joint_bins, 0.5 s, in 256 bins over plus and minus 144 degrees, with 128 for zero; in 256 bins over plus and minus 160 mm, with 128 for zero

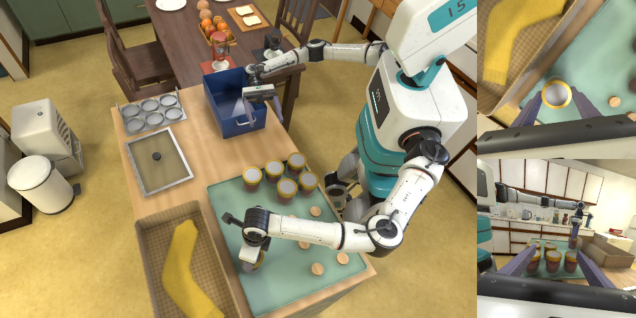R joints 68 31 -74 62 -22 76 -94, 507 -10 182, -26 96 -9, 96 27 0, 104. L joints 94 58 -93 63 -88 91 -10, 531 486 99, 0 0 -100, -26 -97 0, 73. Torso joints 386. Base. Camera 553 795 1068, 4 -57 -82, -100 -8 0

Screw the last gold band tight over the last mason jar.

128 128 128 128 128 128 128 208 128 128 128 128 128 128 76 133 128 128 128 128
